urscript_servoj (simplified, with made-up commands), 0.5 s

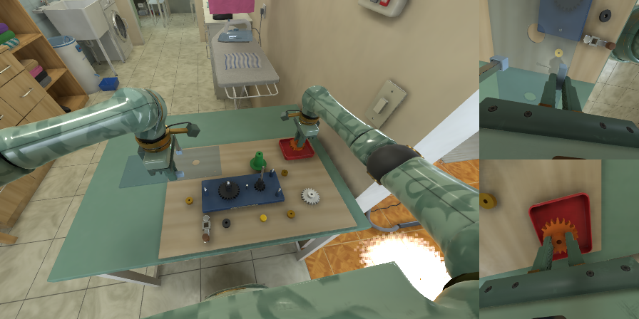R joints 59 29 -42 54 81 -105 -44, 597 -346 79, 7 -2 -100, 100 -2 7, 23. L joints 82 32 -82 106 118 -115 19, 439 120 193, -1 0 -100, -100 3 1, 11. Torso joints 371. Base. Head -10 51. Camera 130 -13 602, 62 -11 -78, -18 -98 0
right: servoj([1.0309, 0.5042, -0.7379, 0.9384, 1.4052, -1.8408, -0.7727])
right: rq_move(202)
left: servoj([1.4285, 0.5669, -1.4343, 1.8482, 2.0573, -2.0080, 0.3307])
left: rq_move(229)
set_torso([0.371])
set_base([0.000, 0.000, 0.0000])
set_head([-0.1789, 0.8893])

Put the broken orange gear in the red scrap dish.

right: servoj([1.0136, 0.4734, -0.7476, 0.8496, 1.3443, -1.7333, -0.8563])
right: rq_move(255)
left: servoj([1.4298, 0.5679, -1.4342, 1.8523, 2.0553, -2.0080, 0.3335])
left: rq_move(255)
set_base([0.000, 0.000, -0.0001])
set_head([-0.1803, 0.8893])
